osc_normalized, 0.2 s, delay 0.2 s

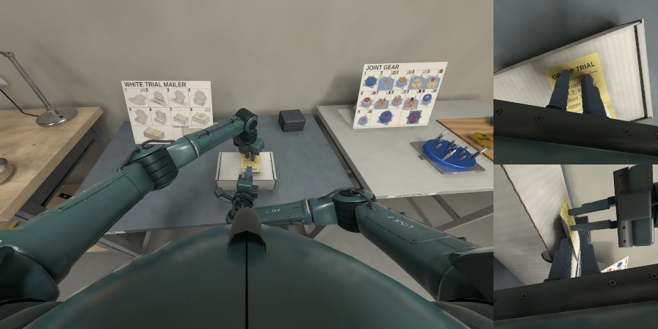R 495 -9 95, 98 -16 -14, 14 0 99, 13. L 582 -15 86, 15 -9 -98, -53 -85 0, 18. Base. Head 0 50. Camera 104 1 602, 65 0 -76, 0 -100 0

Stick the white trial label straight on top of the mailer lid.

[-0.134, -0.100, 0.050, -0.013, 0.004, 0.134, 0.76, -0.110, -0.005, 0.063, 0.000, 0.000, 0.000, 0.66, 0.000, 0.000, 0.000, 0.000, 0.000]
